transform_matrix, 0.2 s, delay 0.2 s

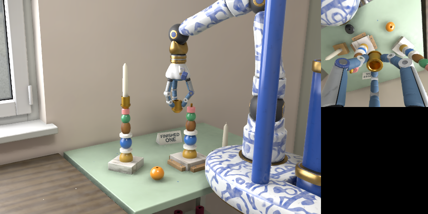R 370 129 266, -2 1 -100, 80 60 -1, 30, tips 0 -23 146, 21 12 146, -19 11 146. Base. Camera -719 966 613, 79 -55 -26, -57 -82 1
matrix: -0.601 0.799 -0.021 0.370 0.799 0.601 0.014 0.129 0.024 -0.008 -1.000 0.266; gripper: 0.030; thumb: 0.000 -0.023 0.146; index: 0.021 0.012 0.146; middle: -0.019 0.011 0.146
base: 0.000 0.000 0.000

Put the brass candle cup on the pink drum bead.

matrix: -0.690 0.723 -0.025 0.397 0.723 0.691 0.014 0.061 0.028 -0.008 -1.000 0.306; gripper: 0.015; thumb: 0.000 -0.004 0.137; index: -0.002 -0.001 0.133; middle: 0.004 -0.003 0.132
